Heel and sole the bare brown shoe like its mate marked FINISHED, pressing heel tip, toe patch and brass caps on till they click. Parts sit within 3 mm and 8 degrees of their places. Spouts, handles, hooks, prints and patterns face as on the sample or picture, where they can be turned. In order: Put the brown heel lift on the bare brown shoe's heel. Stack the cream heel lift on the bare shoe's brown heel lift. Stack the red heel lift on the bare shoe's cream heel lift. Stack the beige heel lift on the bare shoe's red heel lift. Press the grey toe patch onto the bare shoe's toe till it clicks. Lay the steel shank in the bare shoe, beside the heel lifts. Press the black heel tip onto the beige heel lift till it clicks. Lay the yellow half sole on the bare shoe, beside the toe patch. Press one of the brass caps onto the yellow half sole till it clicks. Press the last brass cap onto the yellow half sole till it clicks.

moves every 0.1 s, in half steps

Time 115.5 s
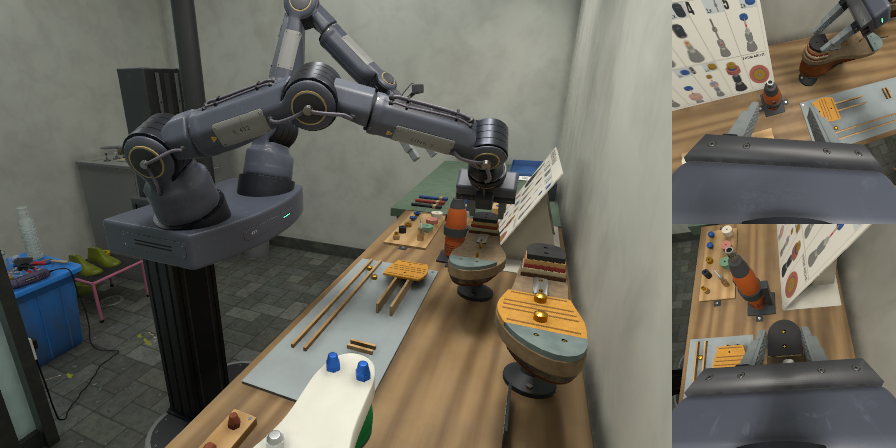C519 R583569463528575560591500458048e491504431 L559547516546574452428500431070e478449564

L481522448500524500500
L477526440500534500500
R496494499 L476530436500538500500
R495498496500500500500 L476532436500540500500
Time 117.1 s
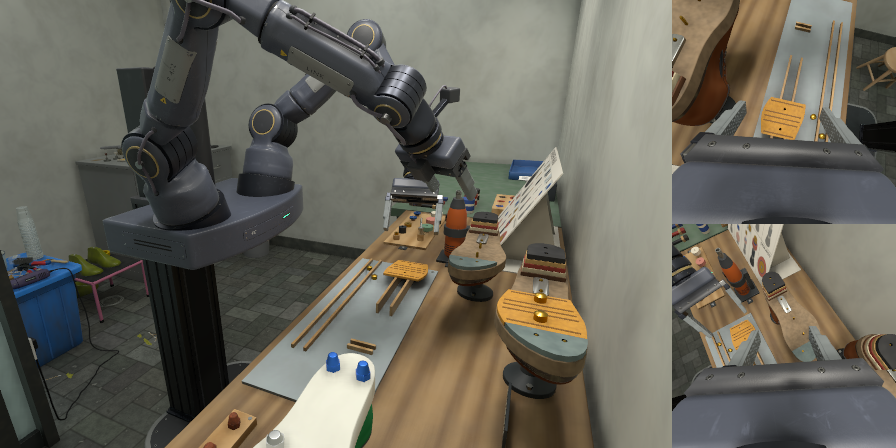C519 R552548428553574541561500421070e454465414 L543585474479575437405500532107e522476539

R426494420500526500500 L488562479500536500500
R425494418500526500500 L486560483500534500500
R426496420500528500500 L489546488501528498500
R426496422499528502500 L493530496501518498500
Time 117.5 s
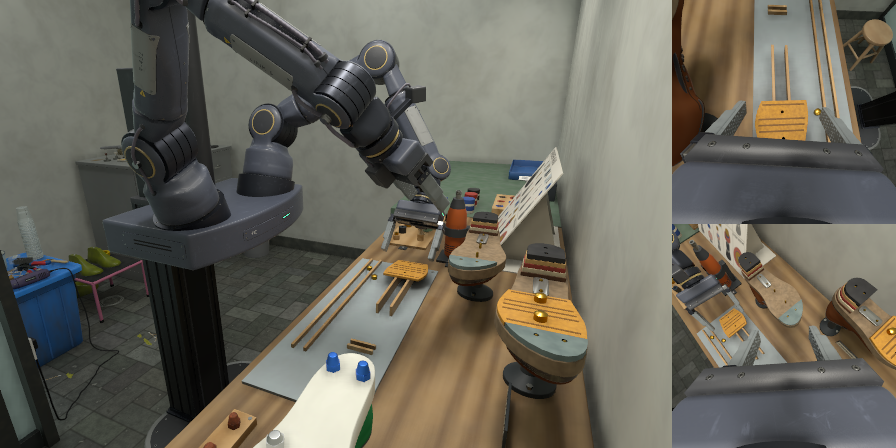C519 R537547411561574530544500410070e439459411 L541598470464575444416500554107e529488531

R424498422499526502500 L496514499500508500500
R424498420500528500500
R424498420500528500500
R424498420500526500500
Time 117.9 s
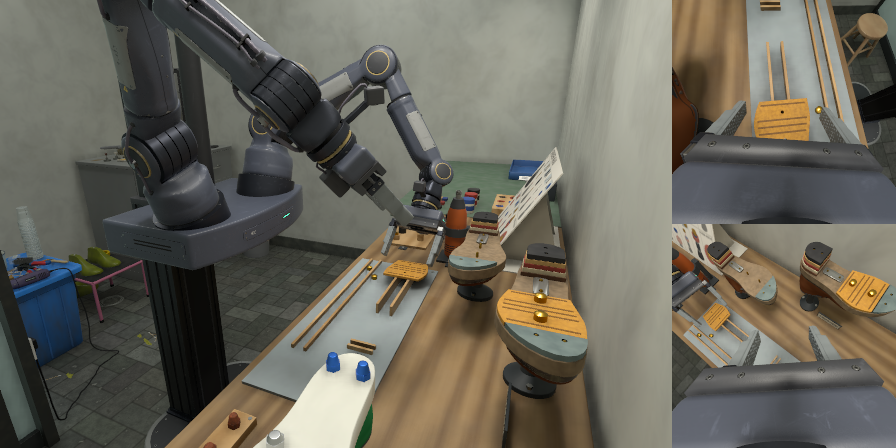C519 R521546394565574517525500403070e427455411 L541600470462575446418500557107e530490529

R423500417500528500500
R424500420500528500500
R429500425499526502500
R432500429499524502500
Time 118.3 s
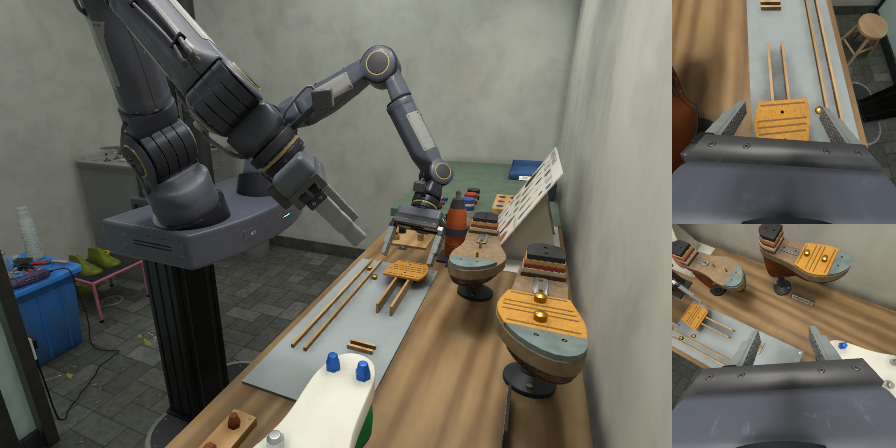C519 R506547376567574504505500400070e418454412 L541600470462575446418500557107e530490529

R448500446500518500500
R463500463500514500500
R481500481
hold
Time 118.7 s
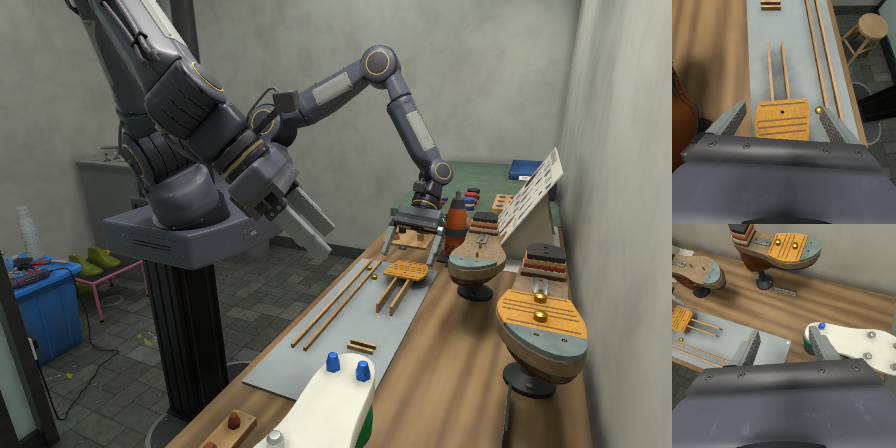C519 R498547367567574497495500400070e415453413 L541600470462575446418500557107e530490529

hold
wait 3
R499498504
hold
hold
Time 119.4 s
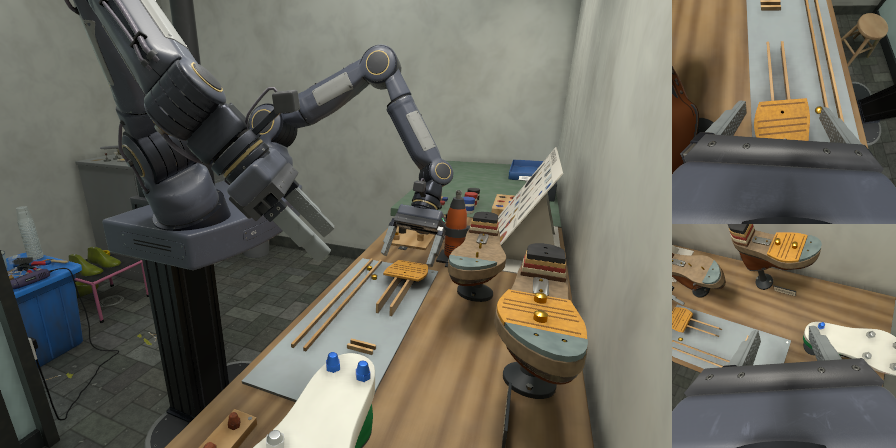C519 R498547368567574497495500400070e415453413 L541600470462575446418500557107e530490529

hold
L495510496498502499500
L492522491
L492526491
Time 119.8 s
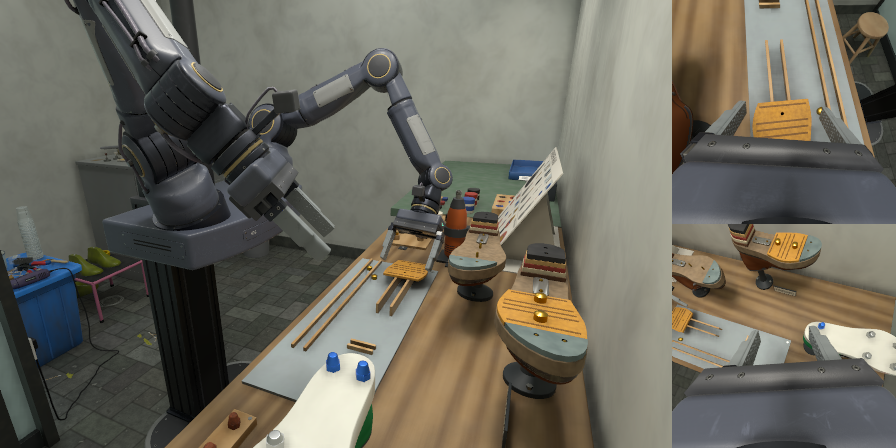C519 R498547368567574497495500400070e415453413 L540603469461574445418500558107e531492529

L494522494
L496522499
L497518501
L499510502
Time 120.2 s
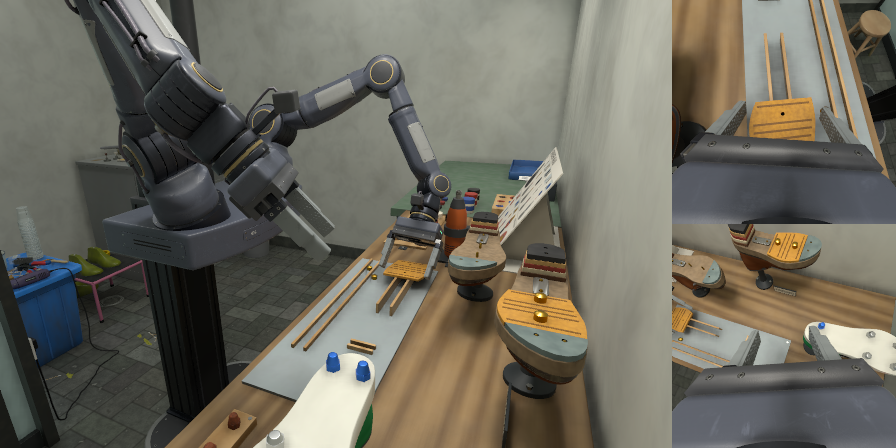C519 R498547368567574497495500400070e415453413 L539607468461574445418500558107e532496528

hold
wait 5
L499500504
hold
hold
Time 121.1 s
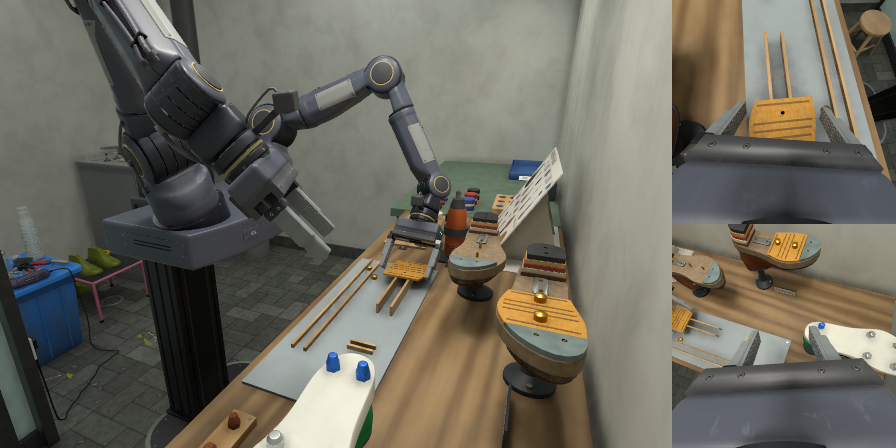C519 R498547368567574497495500400070e415453413 L539607468461574445418500558107e532496528

hold
L497498501501500498482
hold
hold
hold
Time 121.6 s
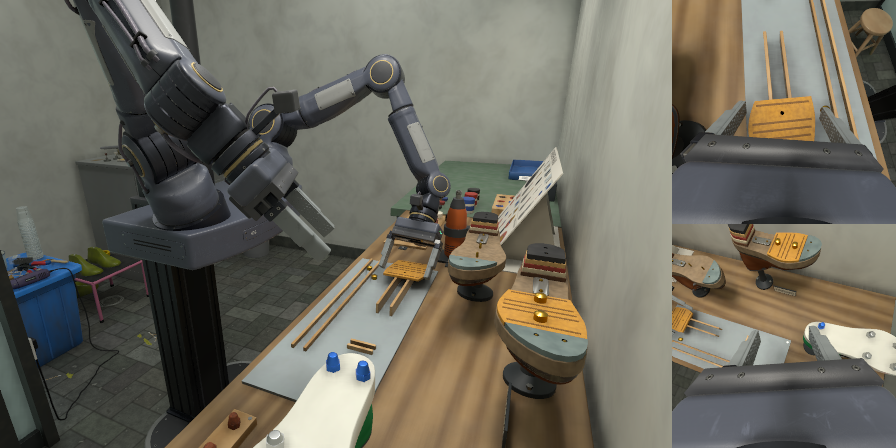C519 R498547368567574497495500400070e415453413 L539607468462575446418501558105e532496528

hold
hold
L500486500
L500464500503500499500
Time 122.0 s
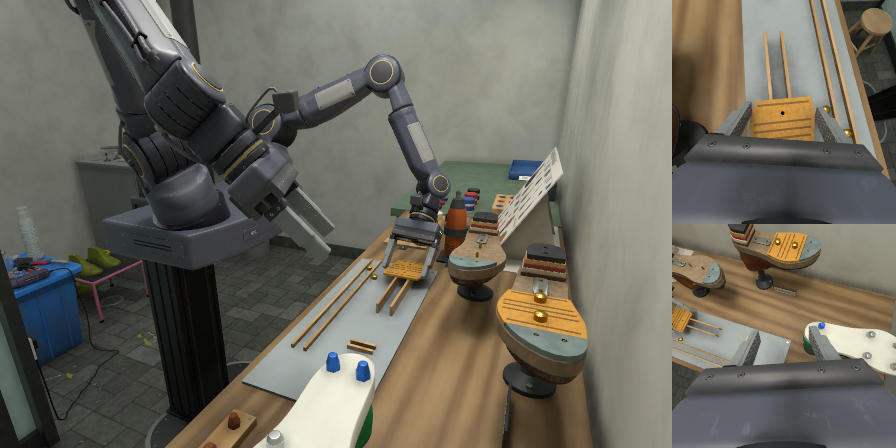C519 R498547368567574497495500400070e415453413 L539607468462575446418501558092e532495528

L502436501506500495497
L505410497511500493500
L509398492513500492500
L513394485511500493500e442426478
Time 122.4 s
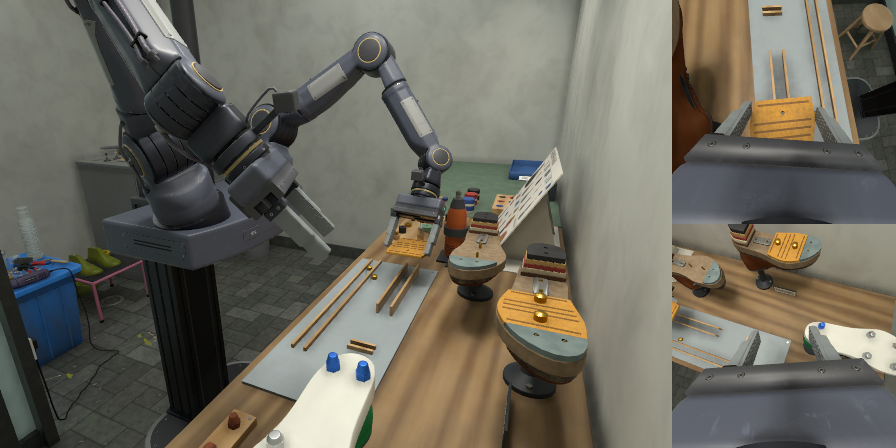C519 R498547368567574497495500400070e415453413 L541590467466580450418501558092e523481526

L522396476508500494500
L533402462
L544422447497502501500
L555442431494502505500
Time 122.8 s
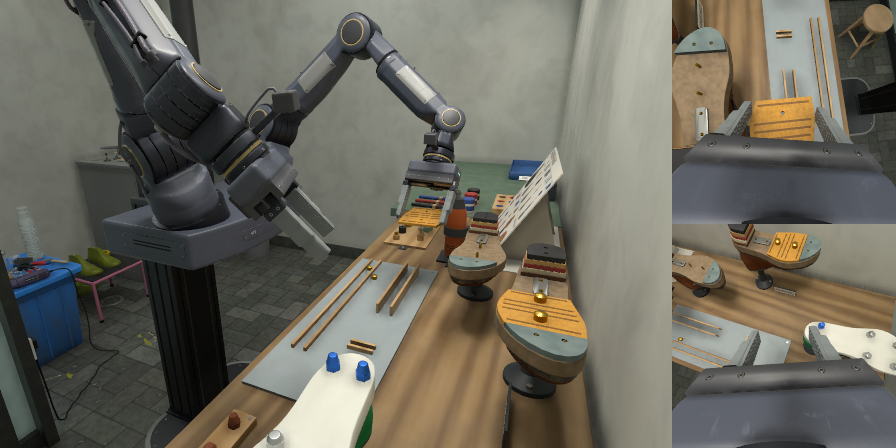C519 R497547368567574497495500400070e415453413 L548570459467582453418501558092e516473522

L559470424491500508500
L560492422487500508500
L552506433487498507500
L536510451490498505500
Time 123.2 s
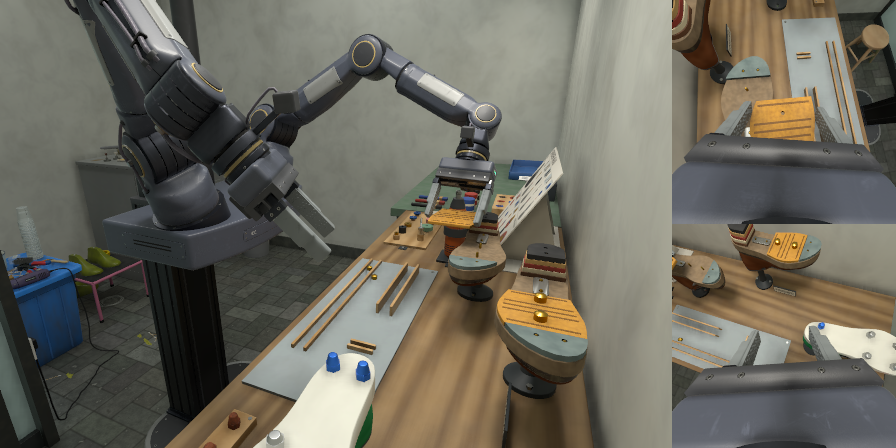C519 R498547367567574497495500400070e415453413 L560567444463577448419500558092e523487514

L522508469492500504500
hold
hold
hold
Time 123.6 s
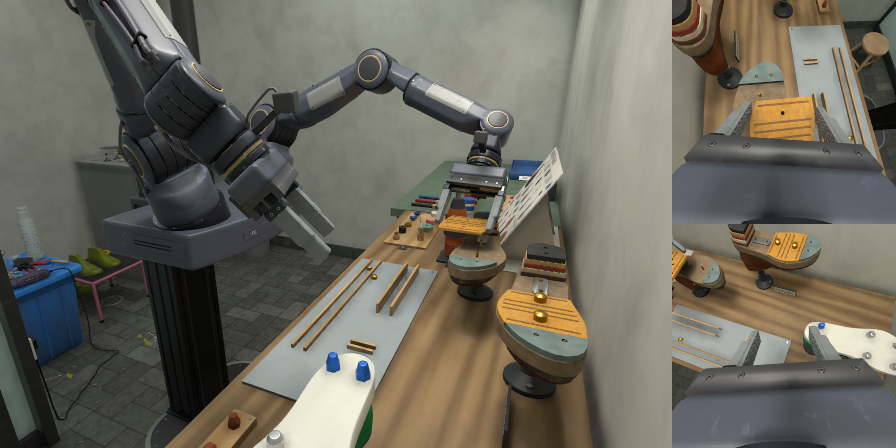C519 R498547367567574497495500400070e415453413 L563568440461574446419500558092e525493511

L505502478498498499500
L510506453
R499498502 L511510438
L510510442
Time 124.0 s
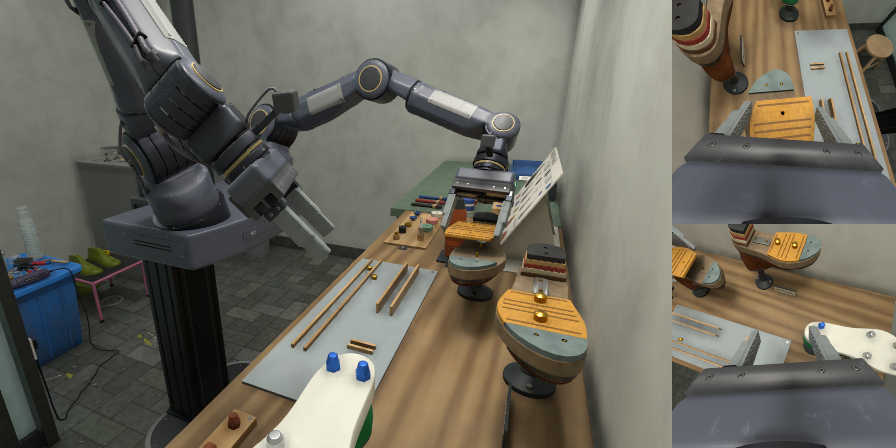C519 R498547367567574497495500400070e415453413 L565570431462574445418500558092e526500506

L508512461
L503514482
L501516496
L499520502
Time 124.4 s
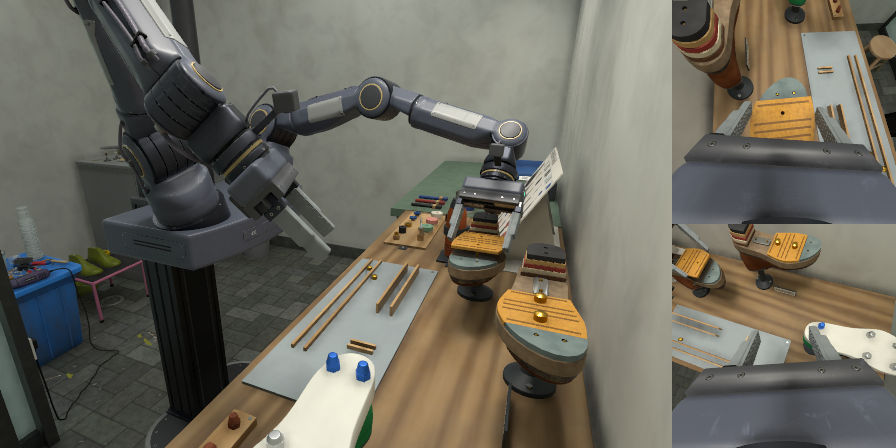C519 R498547368567574497495500400070e415453413 L566573425462574445418500558092e526509502

L499522502
L499524504
L499516504
hold
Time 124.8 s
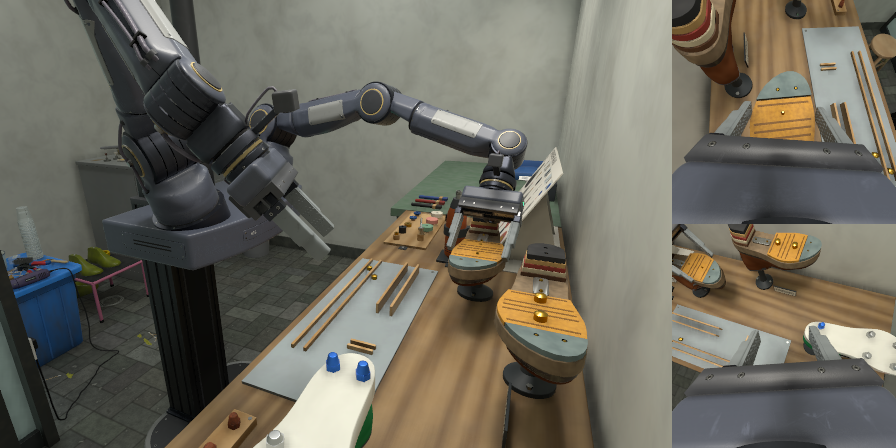C519 R497547368567574497495500400070e415453413 L566577425461574445418500557092e527512502

hold
L497502501501500498513
hold
hold
hold
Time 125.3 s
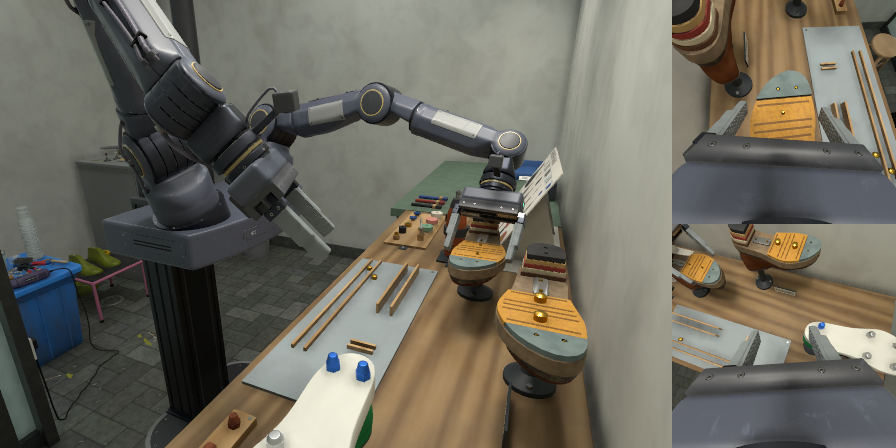C519 R498547368567574497495500400070e415453413 L566578425462574445418500557105e527512501

hold
hold
L499494504
L496480507501494498500
